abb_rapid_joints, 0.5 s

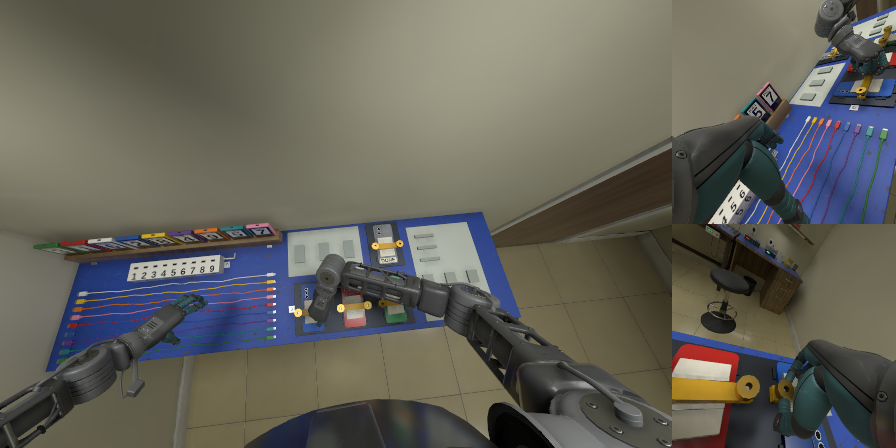R joints 22 17 -72 88 65 -78 -91, 227 30 27, -1 1 -100, -86 51 1, 12, tips 14 28 107, 18 64 108, 6 45 63, -10 44 56. L joints 40 106 -100 125 -7 2 66, 253 414 156, 0 0 -100, -82 57 0, 96, tips 15 12 123, 21 -106 124, 4 -106 125, -13 -107 122. Torso joints 584. Base. Head -9 69. Camera 216 -8 864, 36 -5 -93, -15 -99 0
T_ROB_R: MoveAbsJ [22.2,17.2,-71.5,87.9,65.2,-78.4,-91.2], vmax, fine, tool0;
T_ROB_R: g_MoveTo 11.7;
T_ROB_R: Set_thumb [14.2,27.8,106.9];
T_ROB_R: Set_index [17.6,64.1,108.1];
T_ROB_R: Set_middle [6.4,44.9,62.5];
T_ROB_R: Set_ring [-10.2,43.6,55.5];
T_ROB_L: MoveAbsJ [40.2,106.3,-99.7,124.5,-7.4,1.8,65.8], vmax, fine, tool0;
T_ROB_L: g_MoveTo 96.0;
T_ROB_L: Set_thumb [15.0,12.0,123.1];
T_ROB_L: Set_index [21.1,-105.7,124.2];
T_ROB_L: Set_middle [4.0,-106.2,125.3];
T_ROB_L: Set_ring [-12.5,-106.9,121.5];
Set_torso [583.6];
Set_base [0.0,0.0,0.0];
Set_head [-8.6,68.7];

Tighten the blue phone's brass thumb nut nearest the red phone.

T_ROB_R: MoveAbsJ [22.1,17.5,-71.5,88.2,65.1,-78.3,-91.1], vmax, fine, tool0;
T_ROB_R: g_MoveTo 23.9;
T_ROB_R: Set_thumb [16.7,19.9,106.4];
T_ROB_R: Set_index [16.6,73.5,107.1];
T_ROB_R: Set_middle [6.4,43.2,72.2];
T_ROB_R: Set_ring [-10.2,42.0,61.7];
Set_base [0.0,0.1,0.0];
Set_head [-8.8,68.7];
